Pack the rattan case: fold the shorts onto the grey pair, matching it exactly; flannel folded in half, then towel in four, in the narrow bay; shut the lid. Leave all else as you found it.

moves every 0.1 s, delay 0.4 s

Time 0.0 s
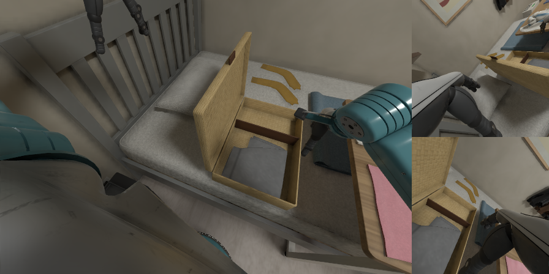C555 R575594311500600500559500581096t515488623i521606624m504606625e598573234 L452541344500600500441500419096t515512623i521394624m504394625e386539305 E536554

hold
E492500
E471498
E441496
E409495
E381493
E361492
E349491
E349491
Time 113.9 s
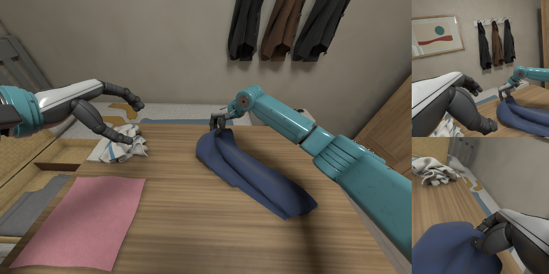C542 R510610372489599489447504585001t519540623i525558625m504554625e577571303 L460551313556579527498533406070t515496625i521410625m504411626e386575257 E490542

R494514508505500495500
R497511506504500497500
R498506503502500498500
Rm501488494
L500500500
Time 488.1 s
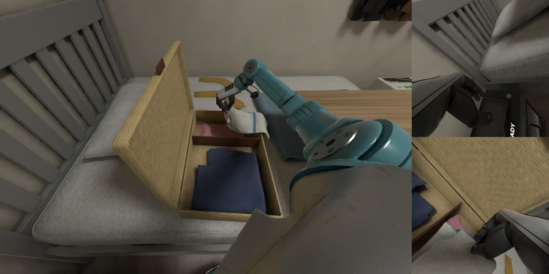C548 R520619397503599512400502508003t512530625i521547625m503548626e573577329 L408634210493600506574510433038t515480624i521427625m504426626e461594125 E452548

R493507500500500501500
R495505500
R498503500
hold
hold
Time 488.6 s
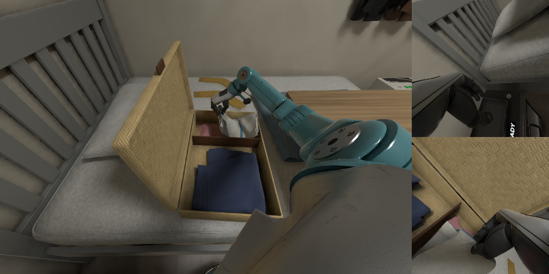C548 R514625397501599512400500508003t512530625i521547625m503548626e568580329 L408634210493600506574510433038t515480624i521427625m504426626e461594125 E452548

hold
hold
hold
hold
hold
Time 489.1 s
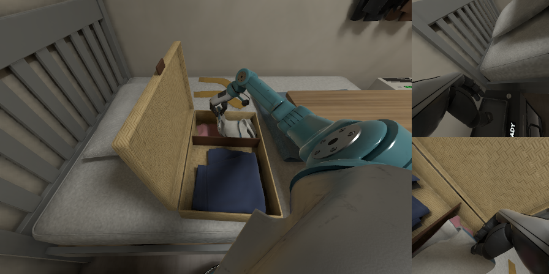C548 R513626397500599512400499508003t512530625i521547625m503548626e567581329 L408634210493600506574510433038t515480624i521427625m504426626e461594125 E452548

hold
hold
hold
hold
hold
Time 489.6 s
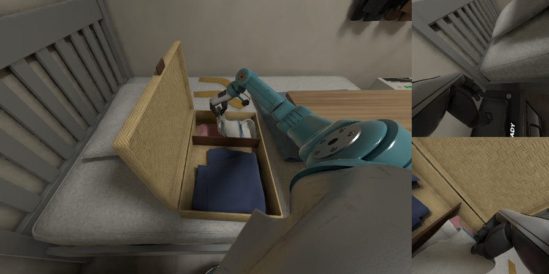C548 R513626397500599512400499508003t512530625i521547625m503548626e567581329 L408634210493600506574510433038t515480624i521427625m504426626e461594125 E452548

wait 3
R502498500
R504496500
R507493500
R508491500
R510488500
R512487500
R513486500499499500500
R513487500
R513487500
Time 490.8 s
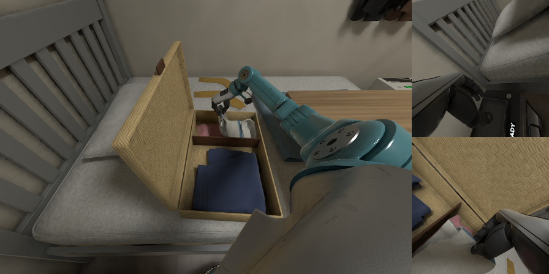C548 R516623397500599513400499508003t512530625i521547625m503548626e569580329 L408634210493600506574510433038t515480624i521427625m504426626e461594125 E452548

R513486500
R512486500
R512486499
R512486499
R513486500
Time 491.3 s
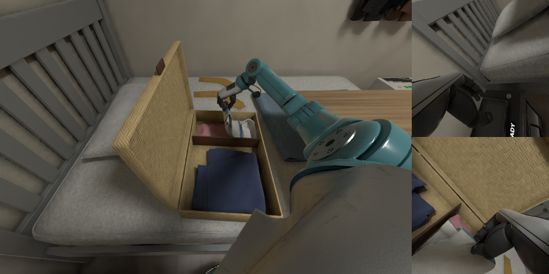C548 R522617397500599512400499508003t512530625i521547625m503548626e574576329 L408634210493600506574510433038t515480624i521427625m504426626e461594125 E452548

R512486500
R512486500
R512486499
R512486499
R511485500
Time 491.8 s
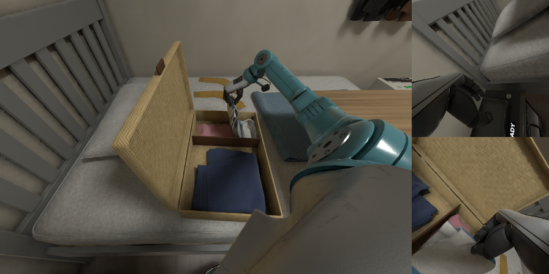C548 R529609397500599512400499508003t512530625i521547625m503548626e578573328 L408634210493600506574510433038t515480624i521427625m504426626e461594125 E452548

R511485500
R512485500
R512485500
R511485499
R510485499
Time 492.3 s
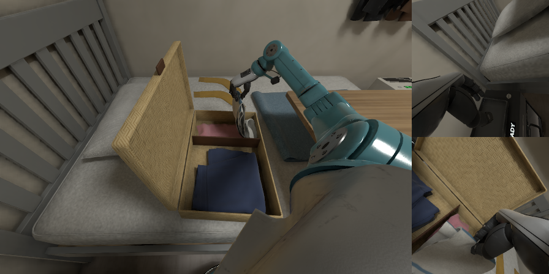C548 R535602397500599512400499508003t512530625i521547625m503548626e582569328 L408634210493600506574510433038t515480624i521427625m504426626e461594125 E452548

R509486499
R508488500
R506491500
R504493500
hold
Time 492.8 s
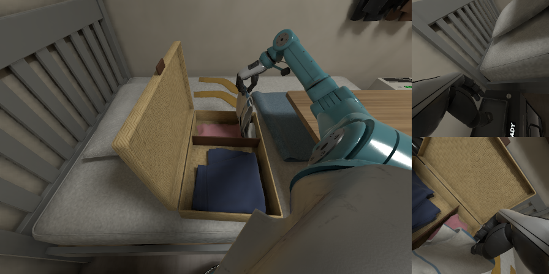C548 R541594397500599512400499508003t512530625i521547625m503548626e584565328 L408634210493600506574510433038t515480624i521427625m504426626e461594125 E452548

hold
hold
hold
hold
hold
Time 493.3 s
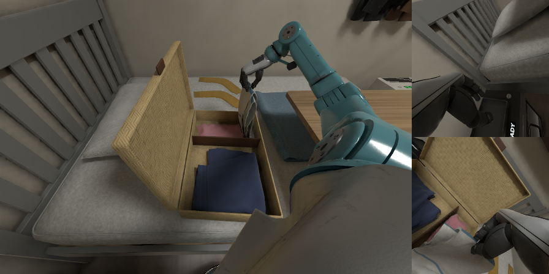C548 R544590397500599512400499508003t512530625i521547625m503548626e585563328 L408634210493600506574510433038t515480624i521427625m504426626e461594125 E452548

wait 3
R498501500
R496503500
R493505500
R491506501501500499500
R489508501
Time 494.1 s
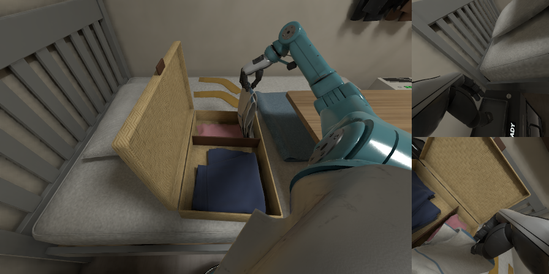C548 R544590397500599512400499508003t512530625i521547625m503548626e585563328 L408634210493600506574510433038t515480624i521427625m504426626e461594125 E452548

R488509501
R488510501500501499500
R488510501
R487511501500500499500
R488511501
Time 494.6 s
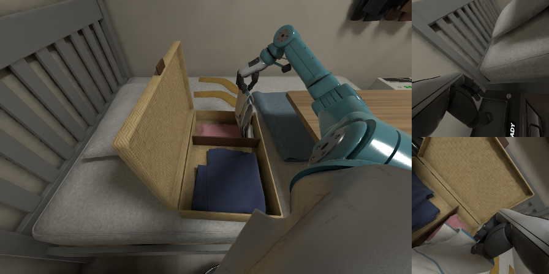C548 R540593397501599512400500508003t512530625i521547625m503548626e584564328 L408634210493600506574510433038t515480624i521427625m504426626e461594125 E452548

R488511501501500499500
R489511500
R489511500500500499500
R489512500
R489512501
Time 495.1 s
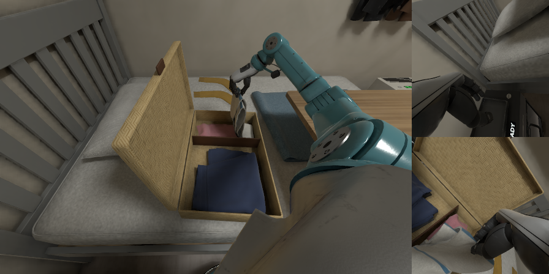C548 R533598397503599512400502508003t512530625i521547625m503548626e581567329 L408634210493600506574510433038t515480624i521427625m504426626e461594125 E452548

R489512501500500499500
R489512500
R489511500
R490512500501500499500
R489512500
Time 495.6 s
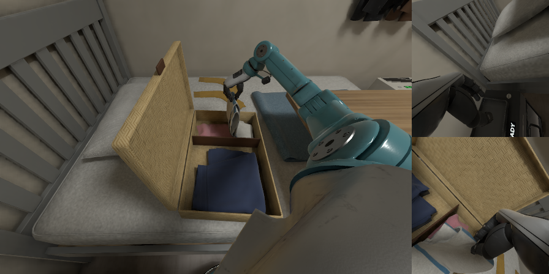C548 R528604398504599512400503508003t512530625i521547624m503548626e578570330 L408634210493600506574510433038t515480624i521427625m504426626e461594125 E452548

R489512500
R489512501
R489512501500500500500
R489511500
R489511500500500499500
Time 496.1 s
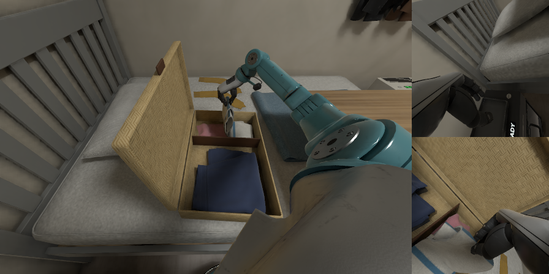C548 R522611398506599513400505508003t512530625i521547624m503548626e574573330 L408634210493600506574510433038t515480624i521427625m504426626e461594125 E452548

R490512501
R489512501
R489511500
R489512500
R489512500
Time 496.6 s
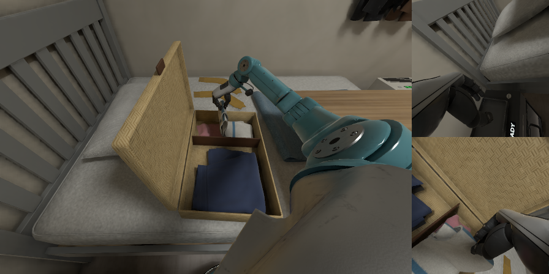C548 R516617398507599513401506508003t512530625i521547624m503548626e570576331 L408634210493600506574510433038t515480624i521427625m504426626e461594125 E452548

R489512501
R489512500500500499500
R489512500
R489512500
R490512501
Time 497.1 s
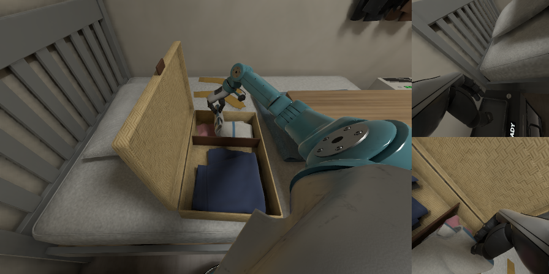C548 R511623398507599513401506508003t512530625i521547624m503548626e565578331 L408634210493600506574510433038t515480624i521427625m504426626e461594125 E452548

R489511501
R489511500
R490511501
R490511501
R491510500
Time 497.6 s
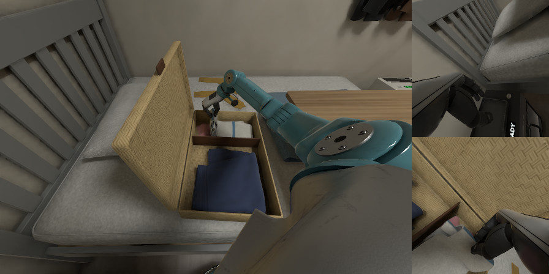C548 R505630398508599512401507508003t512530625i521547624m503548626e559581332 L408634210493600506574510433038t515480624i521427625m504426626e461594125 E452548

R493507500
R496504501
hold
hold
R500500499
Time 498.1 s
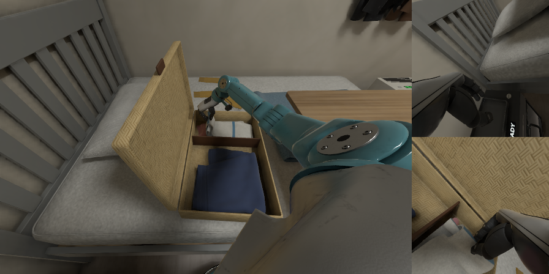C548 R500635399508599512401507508003t512530625i521547624m503548626e553582332 L408634210493600506574510433038t515480624i521427625m504426626e461594125 E452548

hold
hold
hold
hold
hold
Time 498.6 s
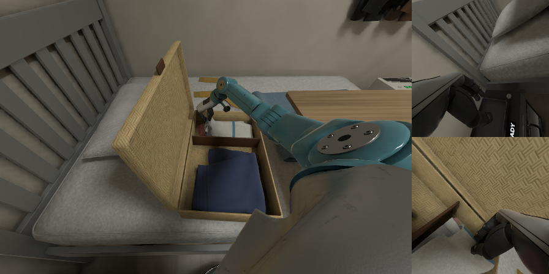C548 R499637399508599513401507508003t512530625i521547624m503548626e552582332 L408634210493600506574510433038t515480624i521427625m504426626e461594125 E452548

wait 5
R499499500
R498498500500500501500
R497497500500499502500
R496496500
R496495501500500502500
R496495500500500502500
R496496500500500502500
R496496500500500502500
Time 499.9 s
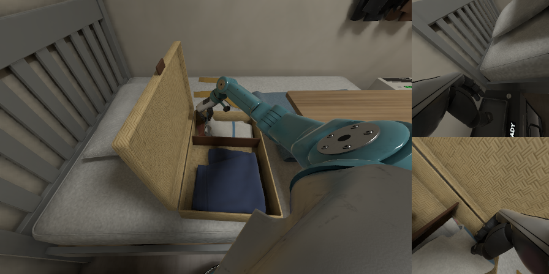C548 R498636399507599513401506508003t512530625i521547624m503548626e552582332 L408634210493600506574510433038t515480624i521427625m504426626e461594125 E452548

R496496501500500502500
R496495500500500502500
R496495500500500502500
R496496500
R496496500500500502500
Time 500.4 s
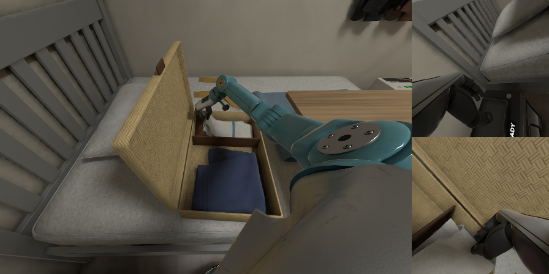C548 R496634399504599512400503508003t512530625i521547624m503548626e552582332 L408634210493600506574510433038t515480624i521427625m504426626e461594125 E452548

R497497500
R498498500
hold
R499499500
hold
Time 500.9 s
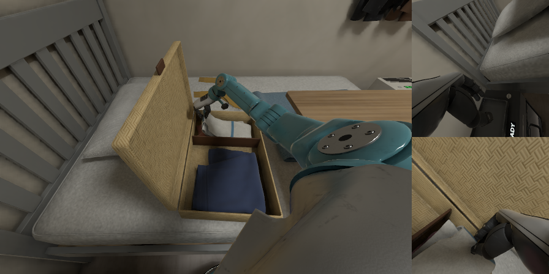C548 R494632399501599512400500508003t512530625i521547625m503548626e551582332 L408634210493600506574510433038t515480624i521427625m504426626e461594125 E452548

hold
hold
hold
R501501500
R500502500
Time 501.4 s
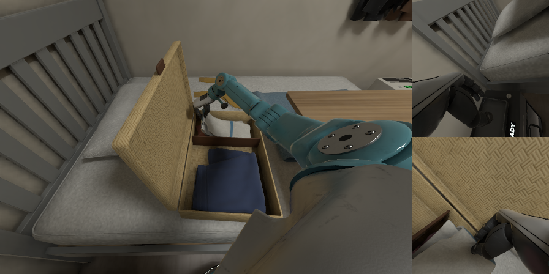C548 R493631399500599512400499508003t512530625i521547625m503548626e551582332 L408634210493600506574510433038t515480624i521427625m504426626e461594125 E452548

R500503500
R499504500500499501500
R500506500
R500506500
R500506500
R499506500
R499506500
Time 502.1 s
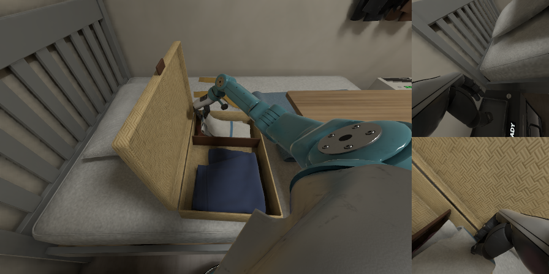C548 R493632399500599512400499507003t512530625i521547625m503548626e550582332 L408634210493600506574510433038t515480624i521427625m504426626e461594125 E452548

R499506500
R500506500
R500506500
R500506500
R499506500
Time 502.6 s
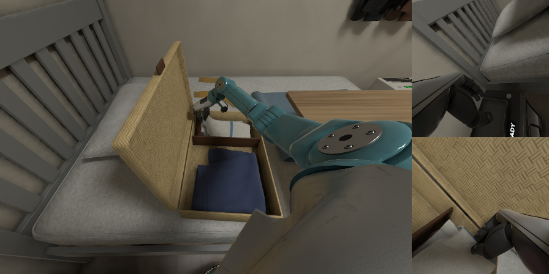C548 R493636399499599512400498507003t512530625i521547625m503548626e549583332 L408634210493600506574510433038t515480624i521427625m504426626e461594125 E452548

R499506500
R500506500
R500506500
R499506499
R499504499
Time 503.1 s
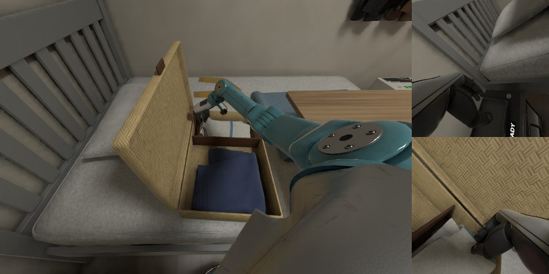C548 R493639399499599512400498507003t512530625i521547625m503548626e548583331 L408634210493600506574510433038t515480624i521427625m504426626e461594125 E452548

R500503500
hold
hold
R500500500
hold
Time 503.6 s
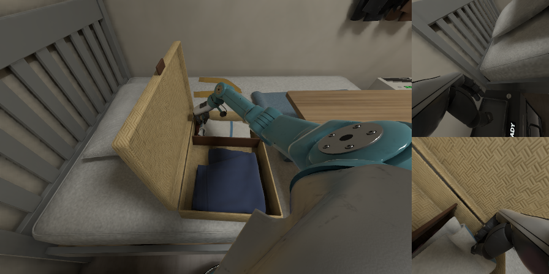C548 R492642399499599512400498507003t512530625i521547625m503548626e547584331 L408634210493600506574510433038t515480624i521427625m504426626e461594125 E452548

Rt507539483i497479489m502488493
Rt505525492i499493496m501498497
Rt503508498i500509500m501511500
Rt503501499i500515501m500513500
Ri500515500m500512499
Rt503499500i500510499m500508499
Ri500504500m500504500
Rt500500501i500499500
Rt500502500i500501500m500503501
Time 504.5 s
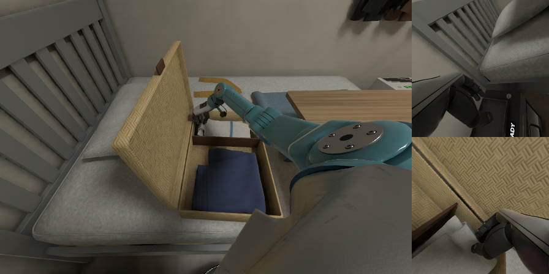C548 R492642399499599512400498507010t513532624i521557625m504558626e547584331 L408634210493600506574510433038t515480624i521427625m504426626e461594125 E452548

Rt500509498i500496499m500499500
Rt499500500i500498500m500501501
R499498500
R499497500t500495501
R500496500m500502501
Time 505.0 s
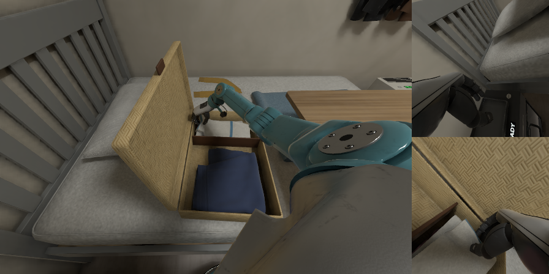C548 R493642399499599512400498507016t516532625i521565625m504562624e547584331 L408634210493600506574510433038t515480624i521427625m504426626e461594125 E452548

R500497500t500499500
hold
hold
Rm500499500
hold
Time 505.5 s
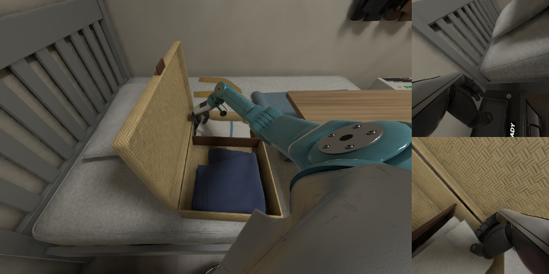C548 R492641399499599513400498507017t515531625i521563625m504563625e547584331 L408634210493600506574510433038t515480624i521427625m504426626e461594125 E452548

hold
R500498500
R500495500
R500492500
R500490499
R501488499499500500500
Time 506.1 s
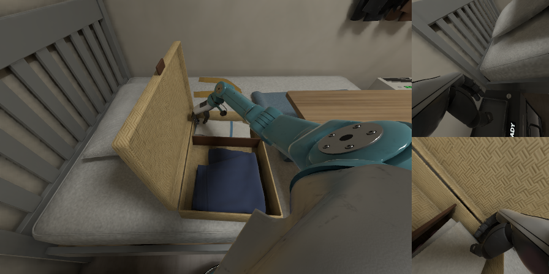C548 R492640399499599512400498507016t515531625i521563625m504562626e547584331 L408634210493600506574510433038t515480624i521427625m504426626e461594125 E452548

R501486500
R501485500
R501485500
R502485499
R502485499
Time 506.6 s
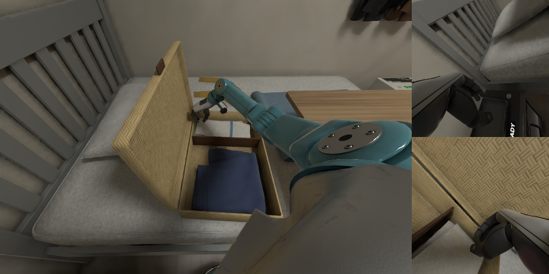C548 R492636399499599512400499507016t515531625i521563625m504562626e549583331 L408634210493600506574510433038t515480624i521427625m504426626e461594125 E452548

R503486498500501500500
R504487498
R506487498
R507487498
R508487497
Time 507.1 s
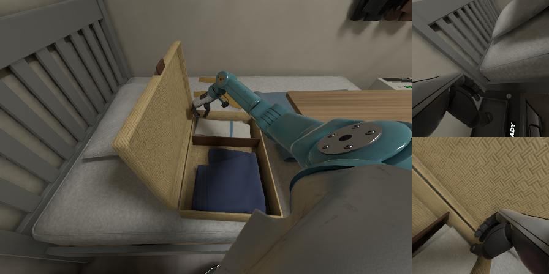C548 R493628398499599512400499507016t515531625i521563625m504562626e552582332 L408634210493600506574510433038t515480624i521427625m504426626e461594125 E452548

R508488497
R508490497e511494500
R507492497e510495500
R505493498
R503496499
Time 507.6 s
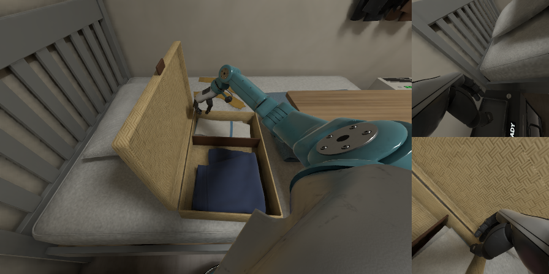C548 R496621397500599512400499508016t515531625i521563625m504562626e557580332 L408634210493600506574510433038t515480624i521427625m504426626e461594125 E452548

R502498500
hold
hold
R500500500
hold
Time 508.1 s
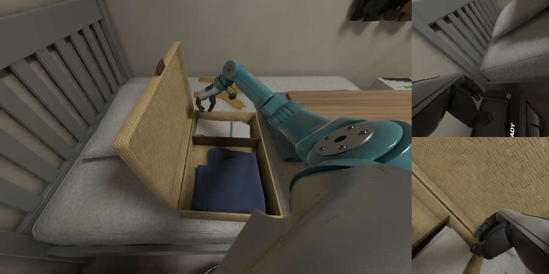C548 R499618396500599512400499508016t515531625i521563625m504562626e561579332 L408634210493600506574510433038t515480624i521427625m504426626e461594125 E452548

R500497500 L500498500
R500491500e500492499 L500492500e503496501
R500483500e498484497 L500484500501500501500e505491502
R501475499501500500500e497478497 L500477500e504487502
R501472499e497476497 L500473500e501486502
R499475500e496475497 L500475500e500485502
R499477500e495476497 L500476500e500484502
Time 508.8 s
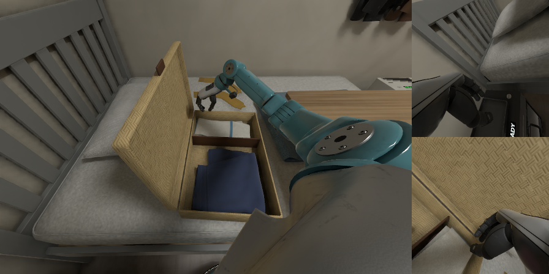C548 R499617396500599512400499508016t515531625i521563625m504562626e561578332 L407633210493600506574510433038t515480624i521427625m504426626e461595125 E452548

R500479500e495476497 L500479500e501484502
R500478500e496475497 L500478500e501483502
R500480500e495476497 L500480500e501483501
R500480500e495476497 L500480500e500483501
R500481500e494476497 L500480500e500483502
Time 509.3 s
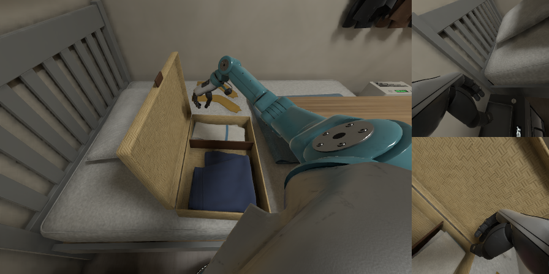C548 R495615400499599512400498508016t515531625i521563625m504562626e554578335 L403632214492599507574511433038t515480624i521427625m504426626e457599130 E452548

R500482500e493476496 L500481500e501483502
R500487501e492476496 L500486500500500499500e503483502
Re493484497 L500493500e503489502
R500500500
hold
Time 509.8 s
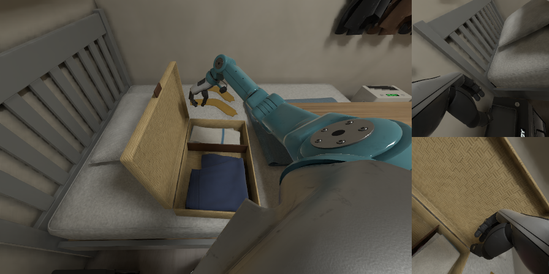C548 R490616404499599512400498508016t515531625i521563625m504562626e547577338 L398633218492599507574511433038t515480624i521427625m504426626e453602135 E452548

R500499500500500500500
R500498500
hold
R500499500 L499499502t500503500i500497500m500497500
R502498499 L497496506500501501500
